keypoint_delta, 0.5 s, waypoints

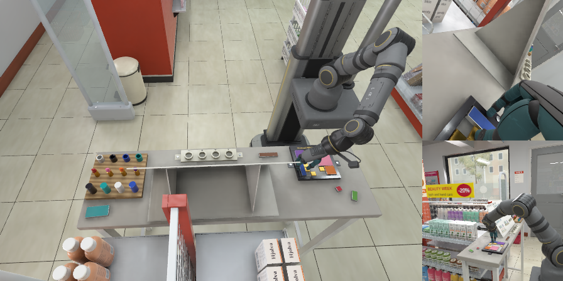R 331 745 430, 0 100 0, -100 0 -3, 13, tips 12 21 105, 13 57 106, 6 37 60. Base. Camera 1631, 1 81 59, 100 -1 0

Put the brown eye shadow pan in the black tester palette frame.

R490480514520499501479499500t500484500i500516500m500500502 B500500500
